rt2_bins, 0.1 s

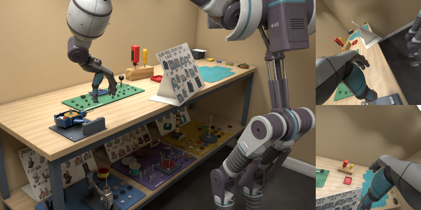R 597 68 567, 0 0 -100, 100 0 0, 119, tips 21 -14 152, 30 130 154, 6 130 155. L 298 650 131, 1 0 -100, -57 82 -1, 91, tips 22 -4 153, 34 -115 155, 9 -115 154. Base. Camera -923 989 584, 83 -42 -37, -44 -90 3

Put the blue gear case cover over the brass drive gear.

0 128 128 128 128 128 128 0 128 128 128 128 128 128 128 128 128 136 115 128 128 128 141 65 128 131 128 128 128 128 128 128 128 128 128 128
